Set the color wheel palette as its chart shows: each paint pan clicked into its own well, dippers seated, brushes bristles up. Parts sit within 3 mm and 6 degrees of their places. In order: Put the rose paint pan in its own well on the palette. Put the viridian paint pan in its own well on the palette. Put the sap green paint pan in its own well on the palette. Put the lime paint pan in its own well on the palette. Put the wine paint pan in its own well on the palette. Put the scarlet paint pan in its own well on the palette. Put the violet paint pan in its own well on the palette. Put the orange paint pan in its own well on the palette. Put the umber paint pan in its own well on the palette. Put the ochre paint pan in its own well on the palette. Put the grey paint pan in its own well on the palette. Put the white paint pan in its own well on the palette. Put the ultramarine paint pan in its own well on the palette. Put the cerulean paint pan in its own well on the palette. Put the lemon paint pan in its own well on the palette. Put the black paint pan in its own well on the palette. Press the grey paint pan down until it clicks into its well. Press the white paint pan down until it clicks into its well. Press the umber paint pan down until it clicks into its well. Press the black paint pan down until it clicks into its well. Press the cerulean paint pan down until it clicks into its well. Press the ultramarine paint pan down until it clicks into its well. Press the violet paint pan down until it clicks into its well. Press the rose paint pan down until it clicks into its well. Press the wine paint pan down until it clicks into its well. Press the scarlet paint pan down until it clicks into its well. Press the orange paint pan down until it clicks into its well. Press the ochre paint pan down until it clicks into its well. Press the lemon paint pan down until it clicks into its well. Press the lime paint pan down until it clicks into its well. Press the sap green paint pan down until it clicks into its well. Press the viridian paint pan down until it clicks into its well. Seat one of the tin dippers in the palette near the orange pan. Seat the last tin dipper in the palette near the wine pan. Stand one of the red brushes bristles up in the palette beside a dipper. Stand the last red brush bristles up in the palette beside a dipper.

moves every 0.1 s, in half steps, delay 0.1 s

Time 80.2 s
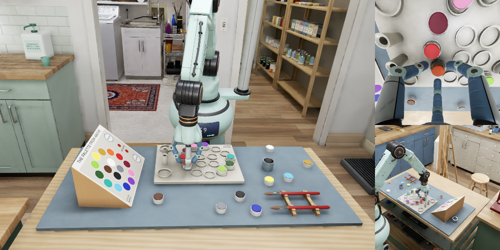C527 R505632439500600500589500454042t500470647i525515647m475515647e516505496

R471454451500508500500
R458470429500510500500
R452490414500510500500
R449504408500510500500
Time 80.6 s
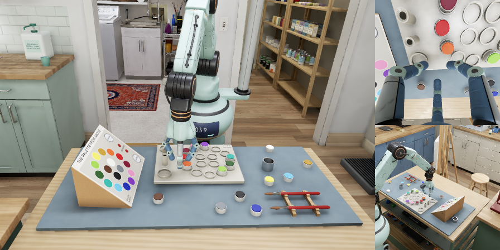C527 R498624427500600500586500449043t500470647i526515647m474515646e514506494

R448512410500510500500
R452520414500510502500
R454526423498510502500
R469532445498508500500
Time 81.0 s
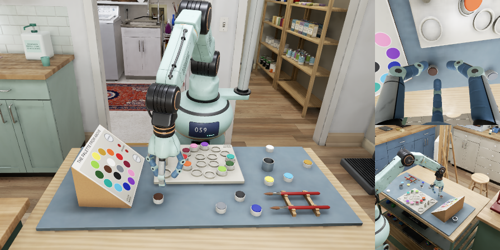C527 R487627407500600501582501443043t500470647i526515647m474515646e508520482

R484532471498504500500
R495520489498502502500
hold
R500502500
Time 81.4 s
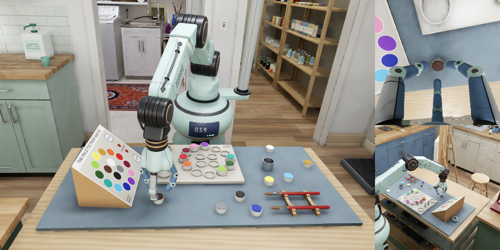C527 R484632402500600501580500440043t500470647i526515647m474515646e505530476

hold
R500500500
hold
hold
hold
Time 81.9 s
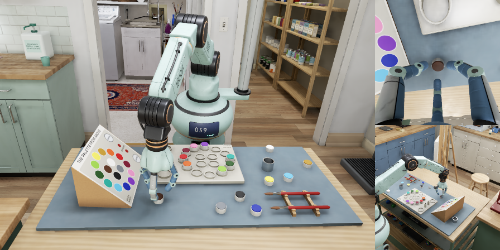C527 R484632402500600500580500440043t500470647i526515647m474515646e505530476

R500512500
R500524500
R500528500
R500524500t500507500i494497500m505497501
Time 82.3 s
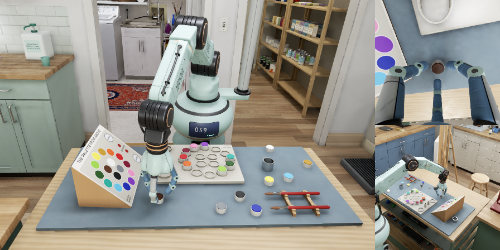C527 R484635402500600500580500440043t500470647i526515647m474515646e505531476

R502514502t500512500i490494500m510494501
R500506500t500503499i498499499m502499499
Rt500507498i491495497m508495497
R500500500t500504499i496498499m504498499
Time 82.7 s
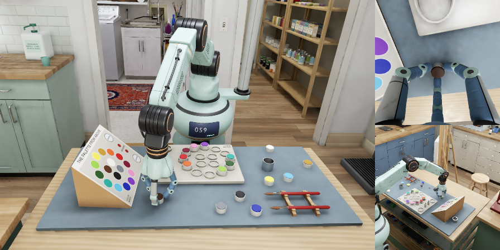C527 R484639402500600500580500440030t500477647i520512647m480512647e505533475

Rt500509498i490494497m511494497
Rt500513495i485491493m516491493
R502498502t500514494i483490491m518489491
R509490509
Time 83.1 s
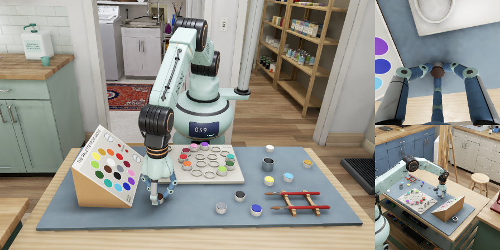C527 R484638402500600500580500440026t500480647i518511647m482511647e505533475

R521480521500502500500m517490491
R543472540500504500500
R561470557500506500500
R569474566500508500500
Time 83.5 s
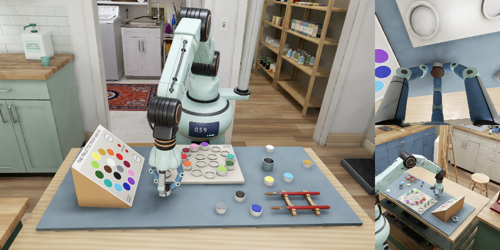C527 R491634408500600500579500438025t500480647i518510646m482510647e508526478

R575478571500508498500
R574480573502508498500
R574482573502508498500
R577486572502510500500
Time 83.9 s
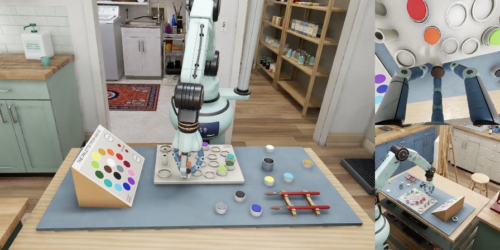C527 R507629424500600499575500434025t500480647i518510646m482510647e516511489

R576488574502510500500
R575494571500508498500
R569498566500506498500
R551506550502506498500
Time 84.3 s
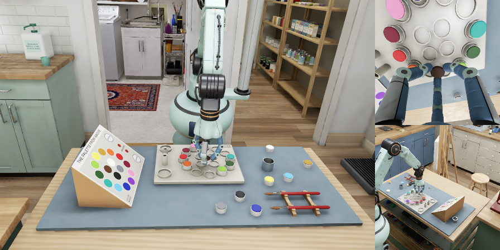C527 R521627438500600499571500429025t500480647i518510646m482510647e523501499

R532512531
R514512512
hold
R500502500
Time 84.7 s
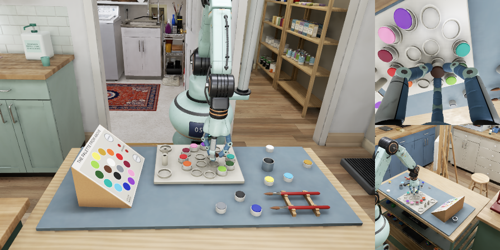C527 R529629446500600500569500427025t500480647i518510646m482510647e527499502

hold
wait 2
R500512498
R498522498
R498522500
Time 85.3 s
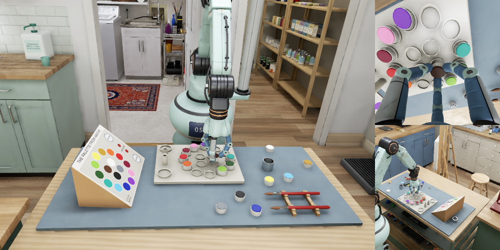C527 R529630446500600500569500427025t500480647i518510646m482510647e527500501

R500516500
R500510500
R500504500t500510496i487493494m513492494
R500502500t500503499i496497498m505497498
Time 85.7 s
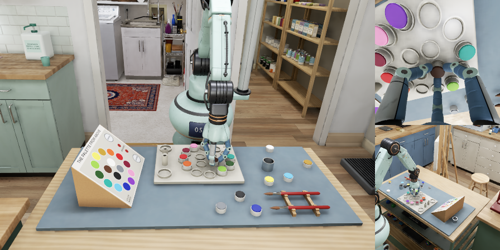C527 R529634446500600500569500427025t500480647i518510646m482510647e527502498

Rt500499500i501500500m499501500
Rt500497500i503502500m497502500
Rt500495500i504503500m496502500
Rt500493500i506503500m494503500
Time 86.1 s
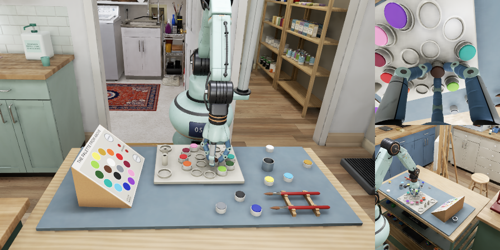C527 R529634446500600500569500427029t500478647i520511647m480512647e527502498

Rt500495500i504502500m496502500
Ri502501500
hold
hold
R504480501t500498500i502501500m498501500
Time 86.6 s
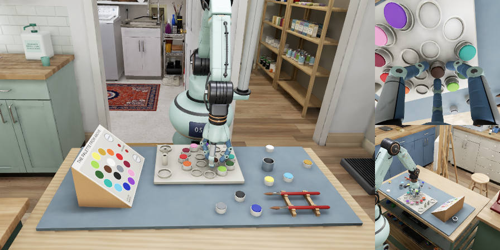C527 R529634446500600500569500427040t500472647i524514647m476514647e527502498

R512462502
R544456504500498500500t500499500i501501500m499501500
R576460505500496500500
R600472506500494500500
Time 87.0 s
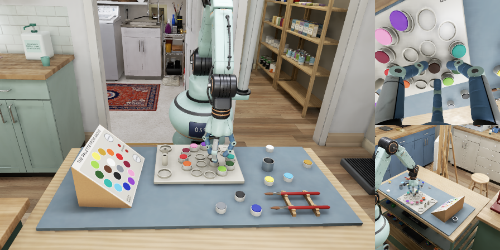C527 R533628446500600500569500428044t500470647i526515647m474515647e528499503

R610486508500494500500
R614496508500494500500
R614500508500494498500
R612502510500494498500
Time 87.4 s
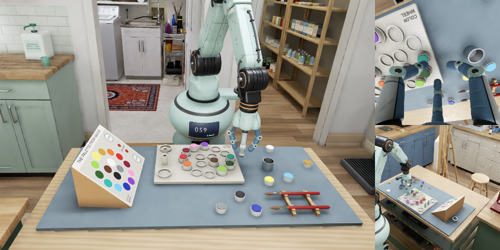C527 R556624448499600500572500431044t500470647i526515647m474515647e537498505

R610504508500494498500
R612506508500492498500
R612508508500494498500
R610510508500494498500
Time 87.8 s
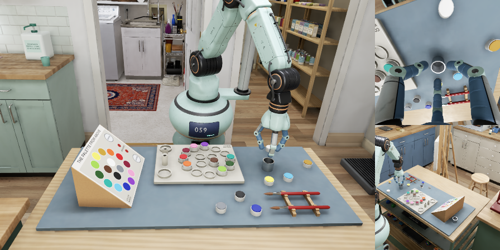C527 R581624450499600500576500435044t500470647i526515647m474515647e548502504

R610512510500494498500
R608516507500494498500
R600520508500494500500
R570526506
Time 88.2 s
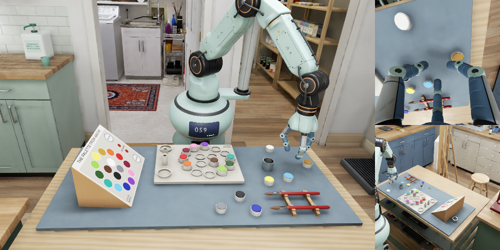C527 R605627452500600500578500438044t500470647i526515647m474515647e561509502

R540528502500496498500
R516518500
R504508501
hold
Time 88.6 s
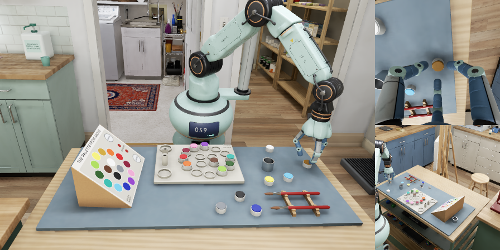C527 R616632453499600501580501440044t500470647i526515647m474515647e568515500

hold
hold
R498512500
R500524500
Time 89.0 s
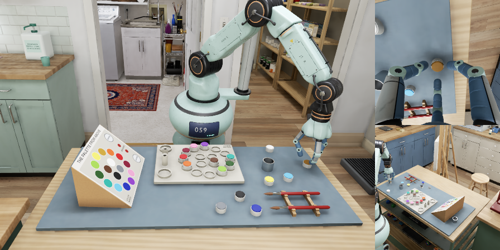C527 R616633453500600500580500440044t500470647i526515647m474515647e568515500

R500528500
R500522500t500507500i495497500m506496500
R500514500t500503499i498499499m502498499
Rt500506498i492495497m508495497
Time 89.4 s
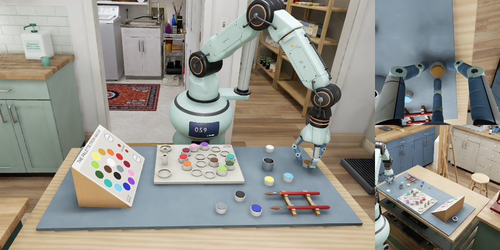C527 R616638453500600500580500440041t500471647i525515647m475515647e569517498

R500502500t500505500i496497500m505497500
Rt500504501i498498501m503498501
Rt500503501i498499501m502499501
Rt500502499i497499499m503498499
R498498500t500507496i490495495m510495495
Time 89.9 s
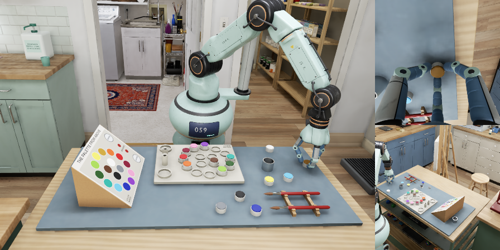C527 R616638453500600500580500440029t500478647i520511646m481511647e569518498

R492486499t500511494i485492492m515491491
R480472497500496500500t500511495m515491492
R453464491500490500500i486492493
R425464485500486500500m514492493
